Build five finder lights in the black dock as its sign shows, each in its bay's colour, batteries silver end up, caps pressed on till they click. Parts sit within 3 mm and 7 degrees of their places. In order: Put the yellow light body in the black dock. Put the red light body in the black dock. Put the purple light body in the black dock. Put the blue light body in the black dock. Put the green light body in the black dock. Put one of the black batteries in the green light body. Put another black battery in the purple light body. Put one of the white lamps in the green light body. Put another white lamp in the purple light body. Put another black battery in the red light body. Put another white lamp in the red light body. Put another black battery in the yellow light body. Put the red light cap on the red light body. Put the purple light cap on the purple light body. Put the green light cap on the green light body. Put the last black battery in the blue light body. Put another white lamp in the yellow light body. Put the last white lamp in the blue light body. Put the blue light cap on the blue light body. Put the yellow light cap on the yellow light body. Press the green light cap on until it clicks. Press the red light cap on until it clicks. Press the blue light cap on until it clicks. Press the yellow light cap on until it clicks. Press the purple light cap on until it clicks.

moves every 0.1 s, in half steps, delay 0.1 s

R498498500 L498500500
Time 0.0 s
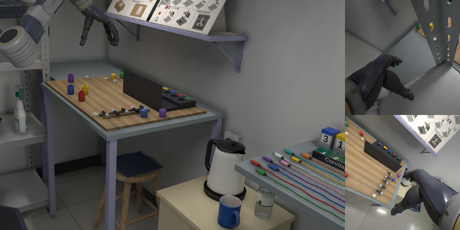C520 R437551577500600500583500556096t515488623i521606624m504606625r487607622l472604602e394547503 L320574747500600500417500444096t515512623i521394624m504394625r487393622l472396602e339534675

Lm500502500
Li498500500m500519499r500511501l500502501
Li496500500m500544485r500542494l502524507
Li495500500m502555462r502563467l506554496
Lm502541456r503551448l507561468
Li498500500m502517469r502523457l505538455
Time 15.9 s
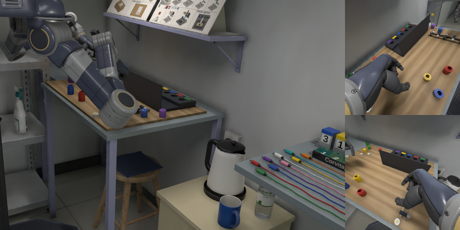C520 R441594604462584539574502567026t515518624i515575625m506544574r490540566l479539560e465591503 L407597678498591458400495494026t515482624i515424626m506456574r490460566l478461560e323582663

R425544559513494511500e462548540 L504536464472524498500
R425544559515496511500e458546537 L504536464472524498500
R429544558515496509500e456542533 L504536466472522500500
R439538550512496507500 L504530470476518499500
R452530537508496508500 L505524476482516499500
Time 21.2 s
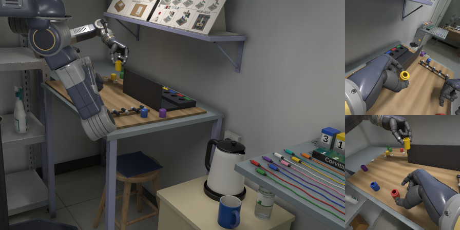C520 R414609626449571549569500572026t515518624i515575625m506544574r490540566l479539560e449605515 L449585668503571429400499495014t515475624i516436626m506456564r490459557l478459552e353575677

L589492521500480498500e557480511
L585520521502480498500
L581542519502482500500t502489497r499499499
L577554517500482500500
L577560515502482500500
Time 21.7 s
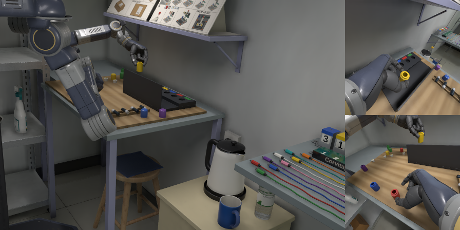C520 R414609626449571549569500572026t515518624i515575625m506544574r490540566l479539560e449606515 L473591675516570431403500477014t516475624i516436626m506455563r490458556l478459551e369573677

L575562518502482500500e555504485
L571560518502484500500e557500485
L561552514502486500500e553502481
L547542509502488500500e543502481
L528530506502492500500e529500486
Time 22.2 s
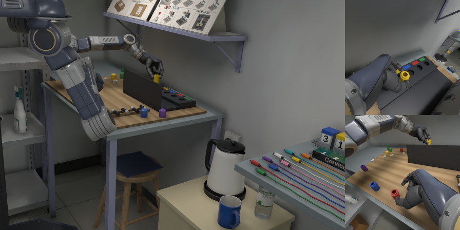C520 R414609626449571549569500572026t515518624i515575625m506544574r490540566l479539560e449605515 L492606679525571434407499464014t516475624i516436626m506455563r489458556l478459551e383574673

L516518503
L506506500500498498500
L500500498
L498500498502498500500
L498498498
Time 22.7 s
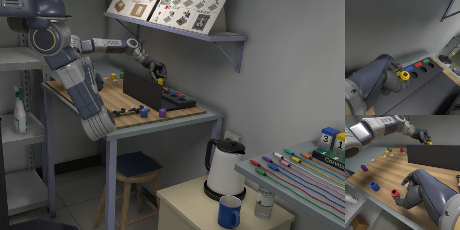C520 R414609626449571549569500572026t515518624i515575625m506544574r490540566l479539560e449605515 L495608680527571435407500462014t516475624i516436626m506455563r489458556l478459551e386574672

hold
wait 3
L500496496
hold
hold
hold
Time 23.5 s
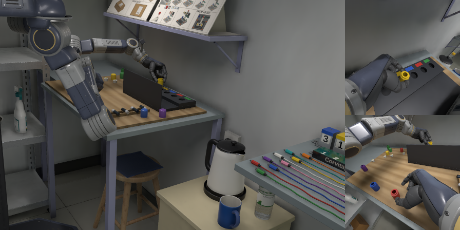C520 R414609626449571549569500572026t515518624i515575625m506544574r490540566l479539560e449605515 L495608680527571435407500462014t516475624i516436626m506455563r489458556l478459551e385574672

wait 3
R487504511 L498502500
R477508523e492508531 L498506500
R475520524e490508527 L498508500
R481530517e487508511 L498508498502500498500
R488530509e488506499 L500508496
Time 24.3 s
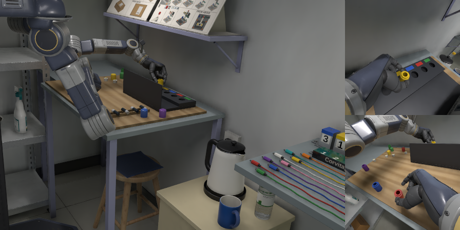C520 R410613631449571549569500572026t515518624i515575625m506544574r490540566l479539560e447607519 L495610680527571435407501462014t516475624i516436626m506455563r489458556l478459551e386575671

R496526500 L500510498
R500518498 L500510498
R500510498 L498512498
L498510496
L498510496
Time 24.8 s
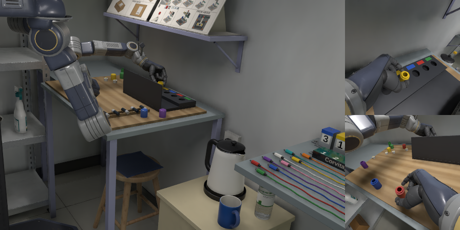C520 R409618632449571549569500572026t515518624i515575625m506544574r490540566l479539560e445608518 L495613680527571436407501462014t516475624i516436626m506455563r489458556l478459551e386576670

L498506498
L500504498
hold
hold
Rt500504500i500497500 L498500496t500491499i501509498r500499500
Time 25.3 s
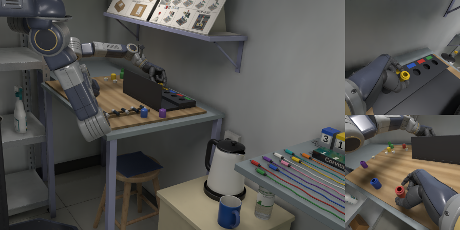C520 R409618632449571549569500572026t515518624i515575625m506544574r490540566l479539560e445608518 L495615680528571436407501462015t516475624i516436626m506455563r489458556l478459551e387577670

R500500498500498500500t500505500i500496500 L498500496500498502500t500497499i500503499
Rt500505500i500496500 Lt500501500i500499500r500501500
Rt500504500i500496500 L498496496t500502500i500498500r500501500
R500498498t500504500i500496500 L498482498t500503500i500497500
Ri500496500 L492464500502500502500t500504500i500496500
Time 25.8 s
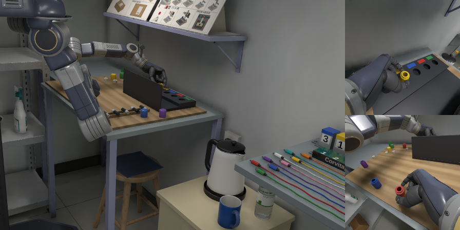C520 R409618632449571548568500573018t515524624i515571625m506544574r490540566l479539560e446608518 L495614680527572436408500461018t516477624i515434626m506455563r490458556l478459551e386576670

Rt500504500i500496500 L472454504508498508500t500507500i500490500m500501505r500500503l500501501
R498496496t500504500i500496500 L448456507515494513500t499504500i500492500m500501506r500501504l501502505e444476533
R500482498t500501500i500498500 L428464510519490519500m500500506r500501507l500501504e430472536
R508466500500502500500t500505499i501494499m500500499r500500498l500500498 L418474511521486523500m500500506e430470532
R528454504t500509497i501490497m500500497r500500497l501500497 L418480511522486525500m500500505r500500504l500500502e433466526
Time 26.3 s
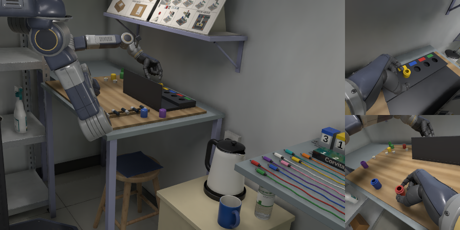C520 R410616632449571549569500573015t515526625i515568626m506544574r490540566l479539560e447607519 L482605683522582447411495456028t515483624i515424626m506456569r490460562l478460555e370570679

R551448509t501511497i502489497r500500497 L419480513522488525500e441462522
R573450512t501512497i501488497m500500497r500500497l501501497 L419482513522488525500m500500502r500500502e449458519
R585452515m500500497r500500497 L418484511522486525500l501500502
R589454517m500500497r500500497l500500498 L418488511522486525500
R589454517m500500497r500500497l500500498e552452503 L418496511522488525500
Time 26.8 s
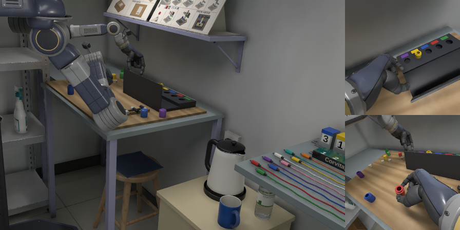C520 R428603636449571549569500572013t515527624i515566625m506544569r490540561l479540555e461597523 L459601688508594468420486442028t515483624i515424626m506456574r490460566l478460558e354560683

R591456517e550448503 L418502511524488525500l500500501
R593458517m500500497r500501497l500501498e546450503 L419506513524488525500
R593458517e540452504 L419508513522488525500
R591456517502502500500m500500497r500501498l500501498e534452506 L418508511522486525500
R589456517 L419506513524486525500
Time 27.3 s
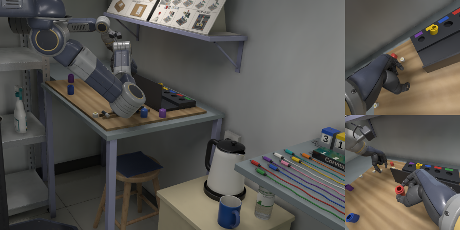C520 R456590642449571549569500572013t515527624i515566625m506544565r490541558l478541552e473583524 L433603693486599490433483427028t515483624i515424626m506456574r490460566l478460559e343552683

R591462517 L419508513524486525500e478468499
R593476519m500501498r500501499l500501499 L419508513522486525500
R595494518 L419508513522486525500
R593520517e503484520 L421508513522488525500
R589540515r499502499e497494522 L421510513522488525500
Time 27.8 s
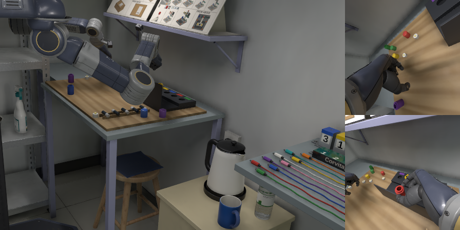C520 R479585647449571549569500572013t515527624i515566625m506545562r490542556l478542551e478575528 L412605698466594506446486417028t515483624i515424626m506456574r490460566l478460559e336545682

R583554515e494502528 L419510513524486525500
R579560515 L419510513524486525500
R581560515 L419510513524486525500
R579558513 L421510513522486525500
R567550510 L433508512517488521500
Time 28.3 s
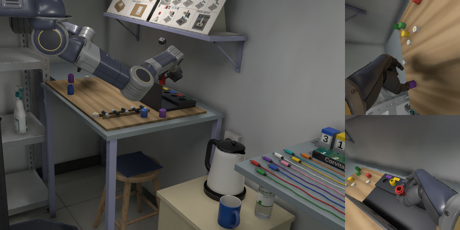C520 R503600652449570549569500572013t515527624i515566625m506545562r490543556l478542551e475575539 L389608703444581520460495409028t515483624i515424626m506456574r490460566l478460559e331542681

R551540507 L446506509515492517500
R534526504 L462504504511494511500e504494502
R520514501 L478502501506496508500
L490500499
R502500498
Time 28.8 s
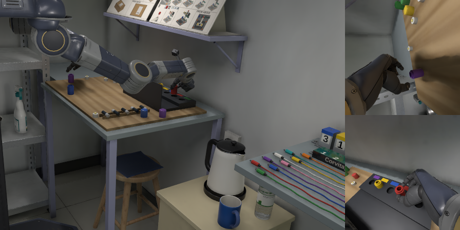C520 R513609654449570549569500572013t515527624i515566625m506545562r490543556l478542551e474573547 L377609706433571524466500406028t515483624i515424626m506456574r490460566l478460559e331541681

hold
hold
hold
hold
R498496494
R496496494
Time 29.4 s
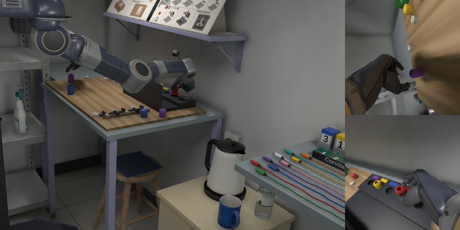C520 R514609654449571550569499572013t515527624i515566625m506545562r490543556l478542551e474573547 L377609706433571524466499406028t515483624i515424626m506456574r490460566l478460559e331541681

hold
hold
hold
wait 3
R500504496500500502500 L502516498502500500500t500499500
R500510496 L502534498
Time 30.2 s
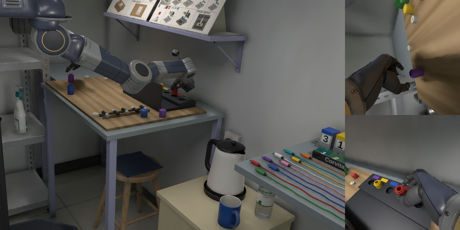C520 R513609654449570549569500572013t515527624i515566625m506545562r490543556l478542551e474573547 L377611706433571524466500406028t515483624i515424626m506456574r490460566l478460559e331542681

R500512498 L502534498502500500500
R498512498 L500526496
R498512496 L500518496
R498510496 L500510498
R498510496
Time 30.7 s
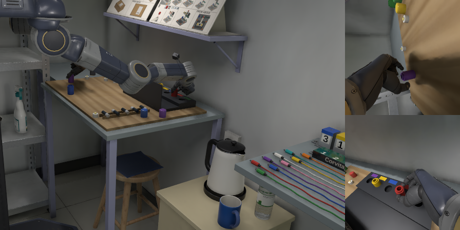C520 R514613654449570549569500572013t515527624i515566625m506545562r490543556l478542551e473574549 L378618706433570525466501406027t515482624i515424626m506456574r490460566l478460559e333547681

R498510496
R498508496
R498504498
hold
R498500496
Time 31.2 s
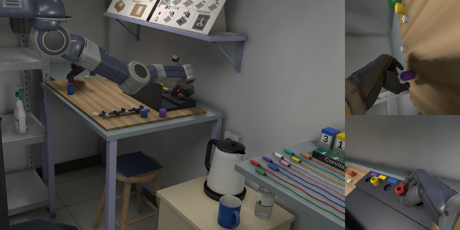C520 R513615654449570550569500572013t515527624i515566625m506545562r490543556l478542551e472575549 L378618706433571525466501406027t515482624i515424626m506456574r490460566l478460559e333547681

hold
hold
R498500498502498500500t500506499i501495499 L500498498500498500500t500496500i500506499
Rt499500500i500500501 L500498498500496500500
R498500498500498500500t500499500i500502500 Lt500496500i500505500
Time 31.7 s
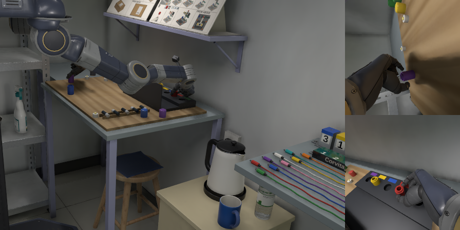C520 R514615654448570550569499573015t515526624i515567626m506545562r490543556l478542551e472575550 L377618706433570523467500405022t515479624i515428625m506456574r490460566l478460559e333547681

R498496496t500497500i500503500 Lt500496500i500504500
R498480496t500496500i500503499
R496462494500502500500t500493500i500507500m500499503r500499502l500499501e511490483 Lt500497500i500505500
R487444483498498494500m500499506r501496504l501498505e518490465 L498498496t499497500
R474436467497492490500m500500507r500499505l500499503e523496451 L498496496t500496500i500504500
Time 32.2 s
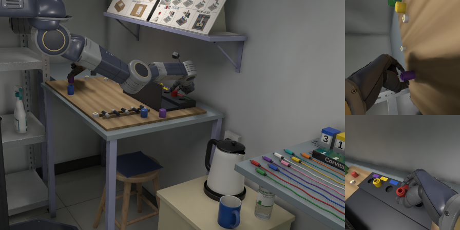C520 R512608653449571548568499573024t515520624i515574625m506544565r490542558l478541552e474573545 L378618706433570523468500405016t515476624i515433626m506456574r490460566l478460559e333547681

R459438452495484484500m500500506r500499503l501498505 L502480496500502500500t500498499i500502499
R446442441491478479500m500500506r500501504l500500503 L510462495500504500500t501494498i501506498m500500498r500500498l501500499
R442442435491476477500l500500502 L530450492500508500500t501490498i501511497m500500497r500500497l501500497e520476507
R440444435491476477500r500501503l500500502 L553448489500510500500t501489498m500500497e541476514
R440454435491476479500m500500501r500500502 L577456485502512500500m500500497r500500497l501500498e561486518
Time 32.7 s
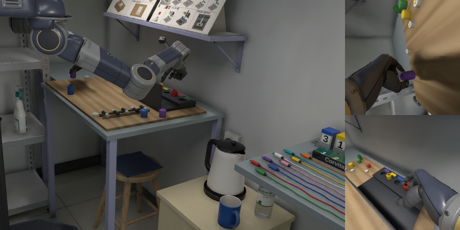C520 R499593637457584534553493585026t515518624i515576625m506544573r490542563l478540557e479572527 L384608704434571527462500407014t515475624i515435625m506456571r490460563l479460557e337542683

R442466435491476479500 L593468484502514500500t501489498m500500497r500500497l500500498e579498517
R442484435491474477500r500499501l501500501 L601480484500516500500m500500497l500500498e587506513
R440498435491474477500r500499501 L603486482500518500500m500500497r500500497l500500498e585504509
R440510435491476477500l501499501e495504454 L603490482500518500500e586504503
R438516436491476477500e493502454 L603490482500518500500m500500497r500499497l500499498e586502497
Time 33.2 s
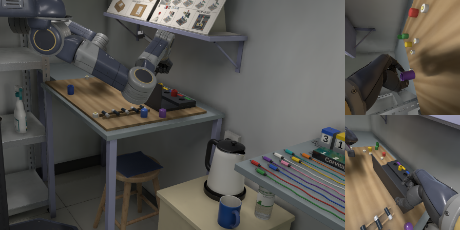C520 R483590619471594518531492595026t515518624i515576625m506544574r490540565l479539559e479572513 L412603701439570537449501414014t515474624i515435625m507456567r490460559l479460554e359543686

R438524436489476477500r500500501e489506457 L601490482500518500500e582502493
R440530435489476479500e487510457 L601490482500518498500m500500497r500499498l500499498e579502487
R440532435491476479500e485510457 L601490484500518498500e577500483
R440532439491476477500e485508455 L601490484502518498500e577500479
R449528447491480481500 L601494482502518500500m500499499r500499499l500499499e577500473
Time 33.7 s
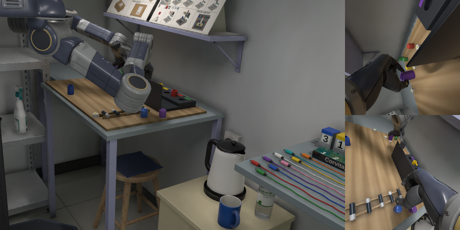C520 R467599601491600504508496600026t515518624i515576625m506544574r490540566l479539560e475575500 L441601697446570546435501424014t515474624i515435625m507456564r490459557l478459551e381543682

R459520456493484484500 L601500482500518500500
R472514470495488490500 L601508484500518498500
R481508483498494494500 L599516486500518498500r499499499
R490504493 L597522486500518500500
L595524484500518500500e563516452
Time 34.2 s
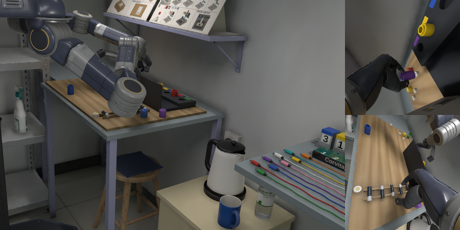C520 R461602594500600500499500600026t515518624i515576625m506544574r490540566l479539560e473576495 L470604693454570554424500436014t515474624i515435625m507455563r490458556l478458551e401546672

L581520487502514498500e551512455
L562516490502512498500e538512464
L540510494500508498500
L522504497500504498500
L508502500
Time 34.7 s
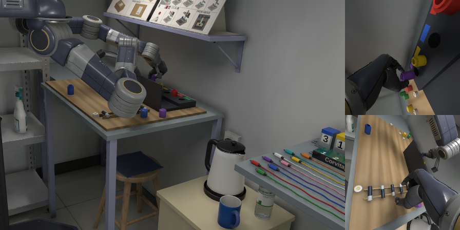C520 R461602594500600500499500600026t515518624i515576625m506544574r490540566l479539560e473576495 L487608690460570559418501443014t515474624i515435625m507455563r490457556l478458551e411549662

L500500500500502498500
hold
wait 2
L496500500
R498500500 L496500502
R498500502
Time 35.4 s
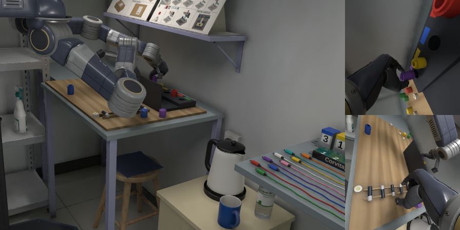C520 R461602594500600500499500600026t515518624i515576625m506544574r490540566l479539560e473576495 L487608690461571559418501443014t515474624i515435625m507455563r490457556l478458551e411549663

hold
hold
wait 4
L498502498498500502500
L500506496498500504500
L500508496
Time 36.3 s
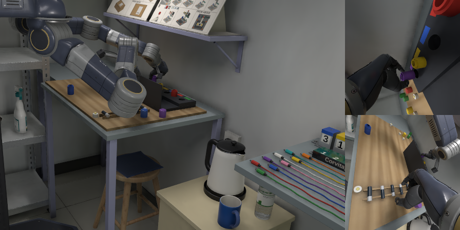C520 R461602594500600500499500600026t515518624i515576625m506544574r490540566l479539560e473576495 L487609690459570558418499443014t515474624i515435625m507455563r490457556l478458551e411550662

L498508498
L498508500500500500500
L498510500
L496510500
L496510500
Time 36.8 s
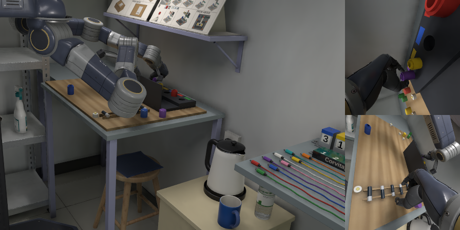C520 R461602594500600500499500600026t515518624i515576625m506544574r490540566l479539560e473576495 L487612690459570558417499444014t515474624i515435625m507455563r490457556l478458551e412551661

L498512500
L498512498
L498508498t500489497
hold
L498500500
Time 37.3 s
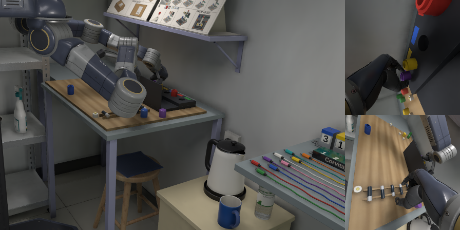C520 R461602594500600500499500600026t515518624i515576625m506544574r490540566l479539560e473576495 L487615690459570558418499443014t515474624i515435625m507455563r490457556l478458551e412553661

hold
hold
R483500511500494498500 L498500498500498500500t501492498i502508498
R467502524502488494500 Lt500497500i500503500
R450504537504484492500 L498500500500498500500t500501500i500499500
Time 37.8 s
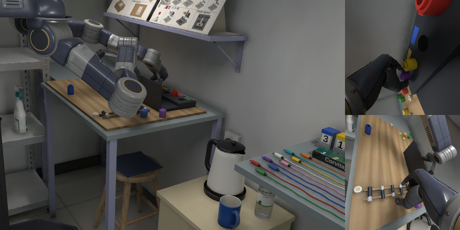C520 R459603596501600500496500600026t515518624i515576625m506544574r490540566l479539560e474576498 L487615690459570558418499443015t514474624i515434625m507455563r490457556l478458551e412553660

R435506548505480490500 L496496500t500502500i500498500
R423506557505474488500e518496573 L494482504498502500500t500503500i500497500
R418506563507472488500e515494585 L489468511498504500500t500504500i500496500
R416506565507472488500e507496592 L474466532496508498500t501506500i500493500m500501505r500500503l501502504
R414508563507472488500e502498594 L459476555494510496500i500494500m500501506r500501503l500501503
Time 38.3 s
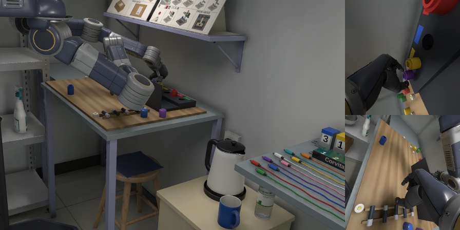C520 R441604611510599507473496596026t515518624i515576625m506544574r490540566l479539560e478575520 L486611692460571558417498444021t514478624i515430625m507455563r490457556l478458551e408550665

R416508563507472488500e496496594 L446486573490512495500m500500506r500502507l501502506
R416508565507472488500e488494595 L441496580488512495500t500501500m500500506r500501503l500501503e415488559
R416506565507472488500e480490595 L439498584490512495500i500499500m500501505r500500502l500500503e413490551
R417508561507470488500e475488592 L439498584490514495500r500500502l500500502e412496541
R417508561509470487500e469488588 L439500582490514495500e414500533
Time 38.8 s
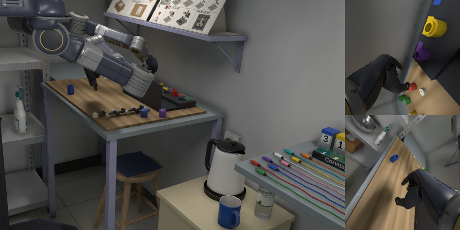C520 R418607630519597516448496585026t515518624i515576625m506544574r490540566l479539560e474573547 L471609713470578555411497455027t515482624i515425625m507457573r490459562l478460557e384547680

R417506561509472487500e461486586 L441498582490514495500m499500501r500500502e421502525
R417506561507472488500e455484583 L441498582490514495500r500500502l501500501e427502516
R421508559507472488500e452482575 L439498584490514495500l501500501e435504512
R433506550507476490500 L441498582488514495500e446508507
R446504539506482492500 L441498582488514495500r500501501e456516503
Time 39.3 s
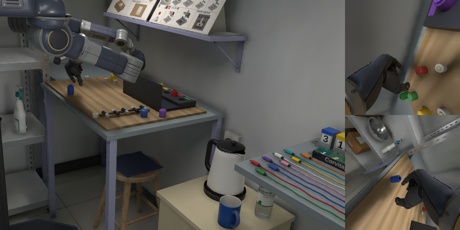C520 R396609648525592529426499568026t515518624i515576625m506544574r490540566l479539560e462568569 L455609737481585550406498467027t515482624i515424625m506457574r490459565l479461559e364547685

R465502526506488496500 L441498582490514495500e466518500
R479502513504492498500 L443498580492514496500
R490500503 L450498567492514496500
R498498500502498500500 L461498552494512496500
L472498534496508498500
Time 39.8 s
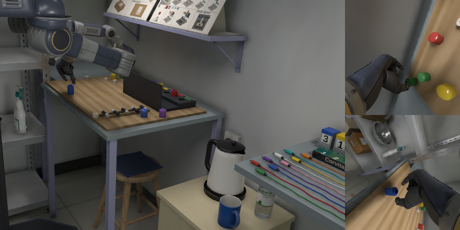C520 R388610654526591533421500561026t515518624i515576625m506544574r490540566l479539560e458567574 L441609758490590543402499479027t515482624i515424625m506457574r490460566l479461559e360553685

R500500496500500500500 L483498517
L492498506500502500500
R500498496
hold
hold
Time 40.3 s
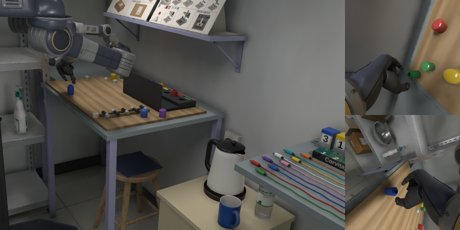C520 R389610654526591533421500561026t515518624i515576625m506544574r490540566l479539560e458567574 L438610763492591542402500482027t515482624i515424625m506457574r490460566l479461559e361555684

L500496496
hold
L500496494
R500498496 L502494494
hold
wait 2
